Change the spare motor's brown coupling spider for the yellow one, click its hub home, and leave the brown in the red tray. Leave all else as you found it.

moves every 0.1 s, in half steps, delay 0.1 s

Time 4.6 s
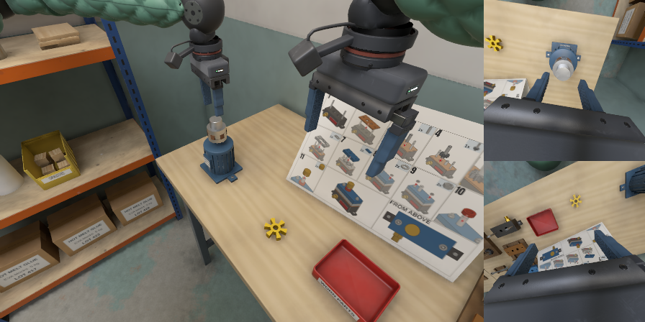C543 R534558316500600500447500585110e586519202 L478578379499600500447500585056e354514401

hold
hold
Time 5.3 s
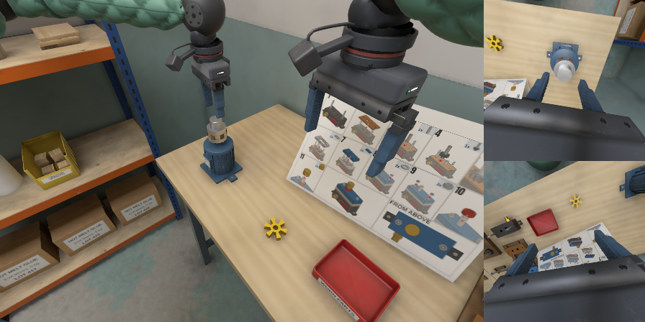C543 R534558316500600500448500585110e586519202 L478579379500600500447500585056e354515402

L499494496
hold
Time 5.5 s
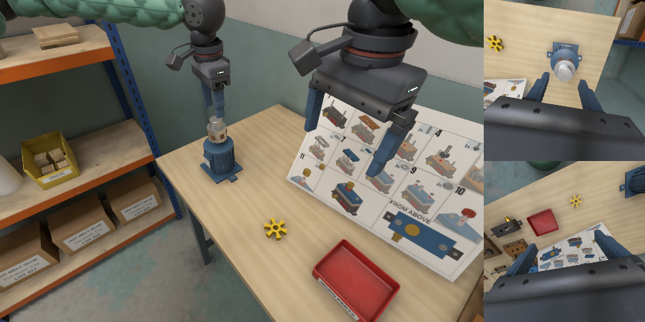C543 R534558316500600500448500585110e586519202 L478578379500600500447500585056e354515401

hold
L499504496
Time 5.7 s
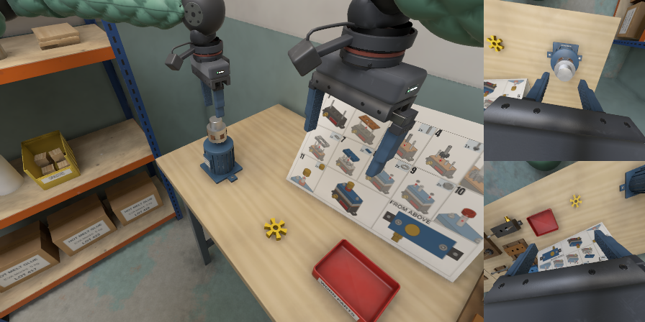C543 R534558316500600500447500585110e586519202 L478578379500600500447500585056e354515401

L497516497e512512505
L499532498e511528509
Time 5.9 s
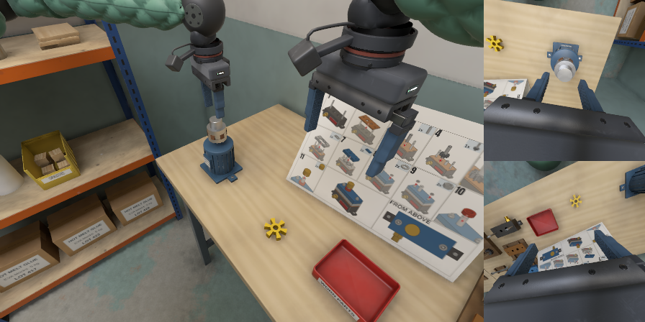C543 R534558316500600500448500585110e586519202 L478580379500600500447500585056e354516402

L499540498e513532510
L499538498e512526508
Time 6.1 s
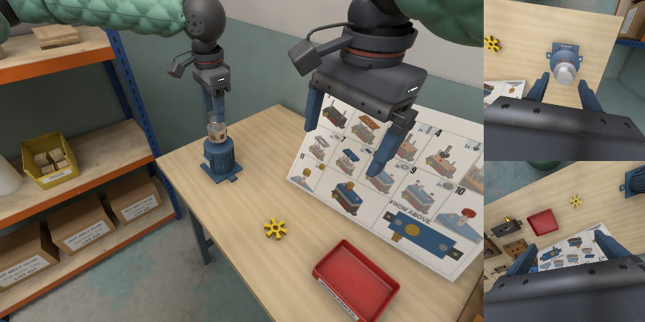C543 R534558316500600500448500585110e586519202 L478585379500600500448500585056e355520403

L499528498502500499500e508520506
L500516497e512514505
